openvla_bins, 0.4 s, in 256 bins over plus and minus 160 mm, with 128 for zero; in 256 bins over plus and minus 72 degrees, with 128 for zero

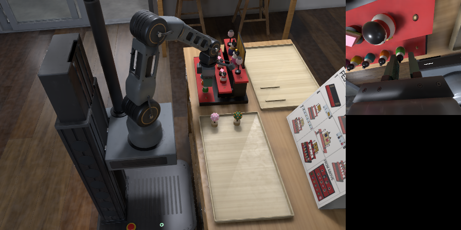R 156 -150 1359, 5 70 72, -2 72 -70, 25. Base. Camera 962, -6 -70 -72

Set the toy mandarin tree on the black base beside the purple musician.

163 163 78 130 153 154 141 128 128 128
